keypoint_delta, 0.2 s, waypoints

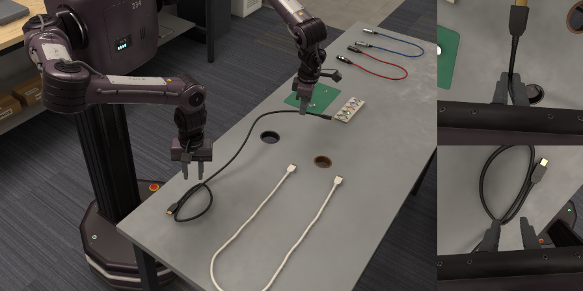R -71 879 863, 0 100 0, -100 0 1, 31. L 283 865 1151, 0 100 0, -32 0 -95, 6. Base. Camera 956, 0 66 75, 100 0 0

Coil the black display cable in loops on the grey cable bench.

R505503523496501482503500520 L500500499502500507498500495
